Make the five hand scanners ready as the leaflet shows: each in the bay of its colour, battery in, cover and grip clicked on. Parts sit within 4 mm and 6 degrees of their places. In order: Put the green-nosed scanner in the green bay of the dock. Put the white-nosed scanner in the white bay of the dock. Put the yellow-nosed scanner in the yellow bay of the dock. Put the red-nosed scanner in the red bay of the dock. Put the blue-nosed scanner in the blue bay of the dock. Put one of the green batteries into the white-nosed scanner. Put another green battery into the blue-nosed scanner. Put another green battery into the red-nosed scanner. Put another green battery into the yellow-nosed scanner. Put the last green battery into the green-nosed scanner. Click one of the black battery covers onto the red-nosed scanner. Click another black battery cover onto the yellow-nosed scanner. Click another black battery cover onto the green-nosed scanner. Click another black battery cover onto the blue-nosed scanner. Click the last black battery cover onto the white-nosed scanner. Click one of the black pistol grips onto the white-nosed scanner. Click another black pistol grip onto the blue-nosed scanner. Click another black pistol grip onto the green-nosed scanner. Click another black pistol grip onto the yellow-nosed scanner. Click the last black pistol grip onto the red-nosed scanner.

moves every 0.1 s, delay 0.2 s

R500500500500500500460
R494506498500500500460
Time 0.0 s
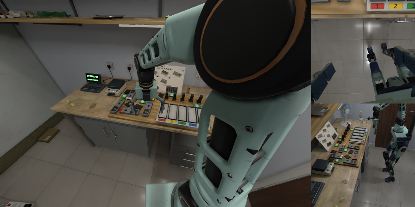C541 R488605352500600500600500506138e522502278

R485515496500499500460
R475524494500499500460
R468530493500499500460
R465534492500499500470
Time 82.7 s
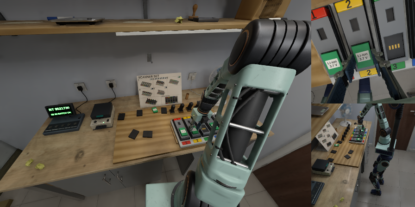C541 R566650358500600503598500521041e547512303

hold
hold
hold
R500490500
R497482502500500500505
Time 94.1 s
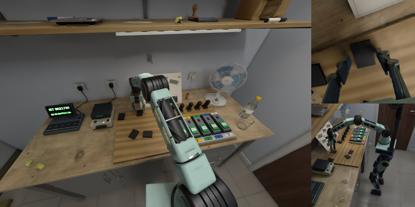C541 R462660409500600500599500511064e497555336

R500501500
hold
R500500500500500500474
R500500500
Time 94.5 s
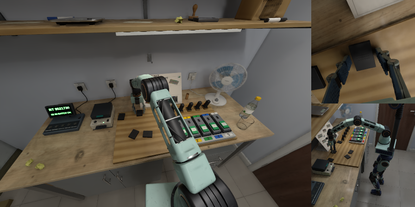C541 R463662409500600500599500511064e497556337

hold
hold
hold
hold
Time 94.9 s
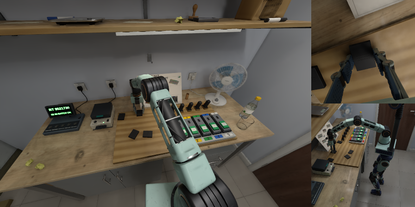C541 R463662409500600500599500511050e497556337

R500498500
R500490500
R503482498
R516481489
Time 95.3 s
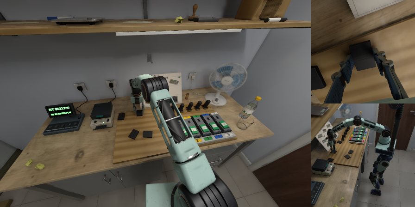C541 R463662409500600500599500511049e497555337

R530486480500499500500
R540489474
R543491471499498500500
R545492470499498499500
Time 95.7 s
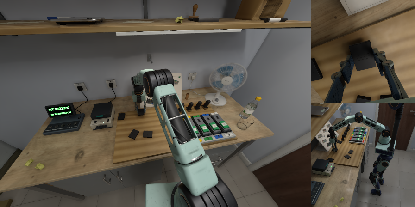C541 R470655405500600501599500511049e501544332

R545492470
R545492470499499499500
R545492470499498500500
R544492470
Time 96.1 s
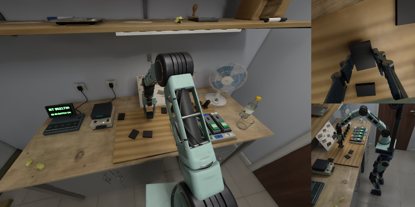C541 R489651392500600501599500514049e512529324

R544492470499499499500
R545492470499498499500
R545492471
R545493471499499500500
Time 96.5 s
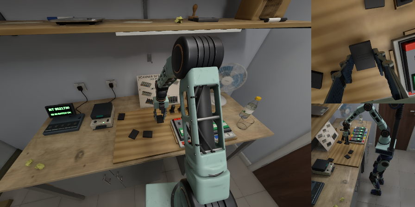C541 R509647379500600501599500516049e522518314

R544494471499499499500
R545496470499498499500
R544498471
R538501475500499500500
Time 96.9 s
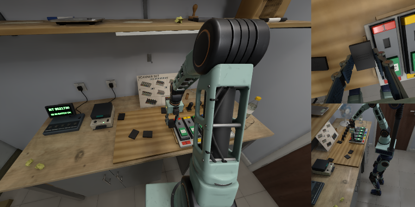C541 R528644366500600500598500518049e531511304

R528503481
R515503490
hold
hold
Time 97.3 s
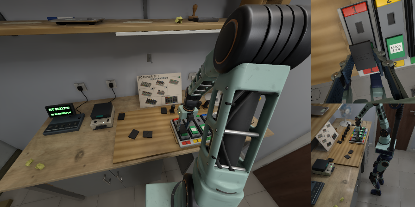C541 R545644355500600501598500520049e537508297

hold
R500505501
R500510501499500499500
R500510501
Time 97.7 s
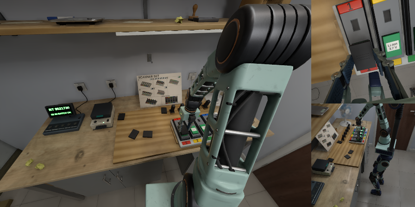C541 R546645354500600500598500520049e537508297

R500508501
R500508500
R500510500
R500510500
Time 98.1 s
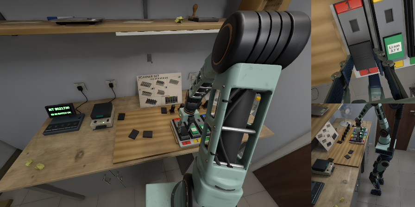C541 R546649355501600499598499520049e537510301

R500513500
R500514500
hold
hold
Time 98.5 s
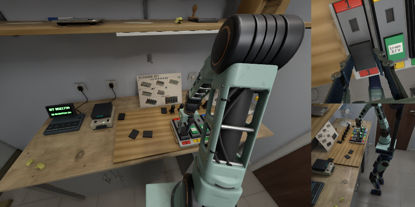C541 R546650355501600500598500520049e538511303

R500504500
R499496500
R499494500
hold
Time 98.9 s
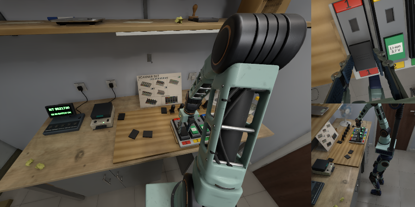C541 R546650354501600499598500520049e537510302

hold
hold
R500501500
R500503500501500500510
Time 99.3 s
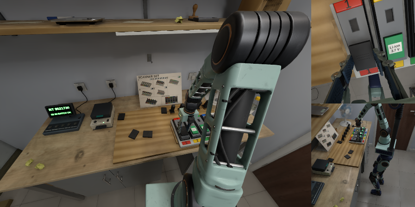C541 R546649354501600499598499520049e537510301

hold
R500501500
hold
hold
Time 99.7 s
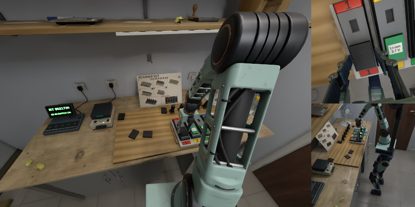C541 R546649355501600500598499520059e537510301

hold
R500490500
R497482501500500500505
R481485507
R463493513500501500500
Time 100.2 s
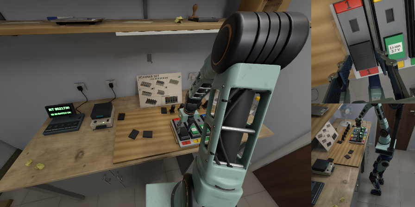C541 R546648354501600500598499520059e537509300

R453498518499502500500
R449501519
R447503519500501501500
R447506519501502501500
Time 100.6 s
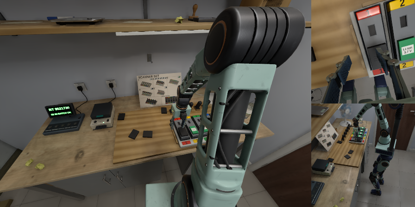C541 R532644360501600500598499518064e532509300

R448507519
R449507518500502500500
R448506519
R448507519501501501500
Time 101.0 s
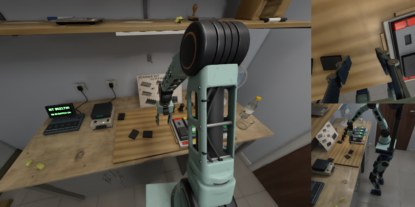C541 R509646368501600500599499516064e522514307

R448507519501502501500
R448507519
R448507519500502501500
R448507519
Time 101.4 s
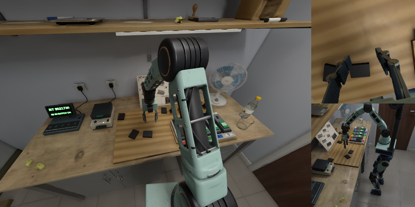C541 R486649376501600500599499513064e511521315

R448506519501501501500
R448506519501502500500
R447507520501502500500
R449507520501501501500
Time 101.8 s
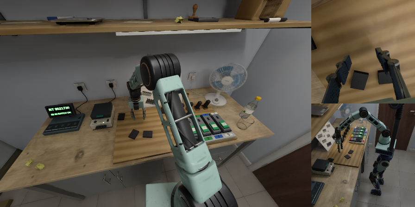C541 R463652384501600499599499511064e499532322

R449507519501501501500
R448507519501502501500
R455508516
R467507513501501501500
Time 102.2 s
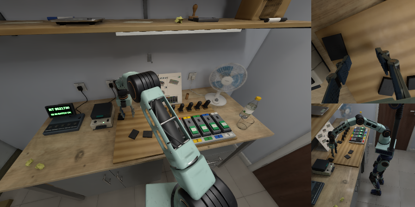C541 R440654393501600499600499508064e486549327

R482503508
hold
hold
hold
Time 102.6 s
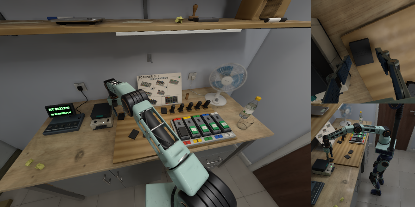C541 R426658397501600500600499506064e478568330

R500507501
R500513502
R500512502
R500506501
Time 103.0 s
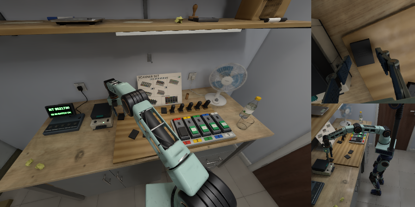C541 R426658398501600500600499506064e478568330

R500503500
hold
hold
R500500499500501500474
